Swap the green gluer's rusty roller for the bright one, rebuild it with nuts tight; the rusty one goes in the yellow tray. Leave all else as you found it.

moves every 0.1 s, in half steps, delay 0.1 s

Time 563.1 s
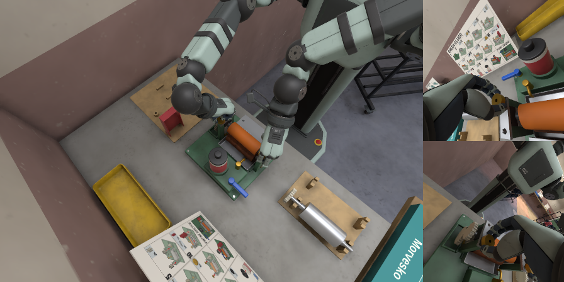C564 R498641337501600500588500547019t513523604i520554605m505555606r491536546e512584387 L527642304499600500524501597019t515477604i520446605m505445605r492464547e586549335

R510494501
Lt496486496i499510497
hold
L510498501501500499500
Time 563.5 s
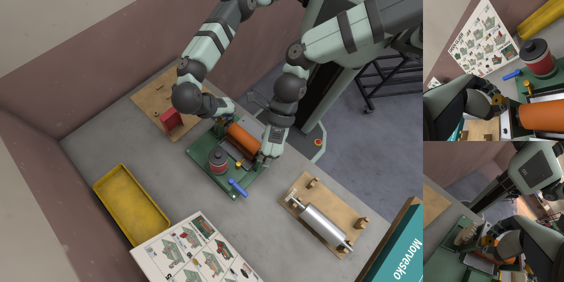C564 R499641337500600500588500547020t513523604i520554605m505555606r491536546e512583387 L527641304499600499524501597019t515477604i520446605m505445605r492464547e586549335

hold
R510492501 L509494503t495486495i498509497
R510486501t498516495 L509488503
R509476503 L510478501
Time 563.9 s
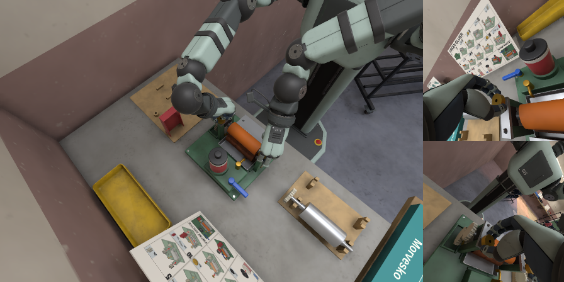C564 R499640337500600500588500547020t513523604i520554605m505555606r491536546e512583387 L527641304499600500524500597019t514478604i521447605m505445605r492464547e586549335

R509468503 L510470501
R500466511501508501500t500514496i499494498 L506458497500516500500t501484496i499506498
R487472523500520500500t500511498i500496499m500492497 L501448487500534500500
R470484541500534500500 L503442465500552500500
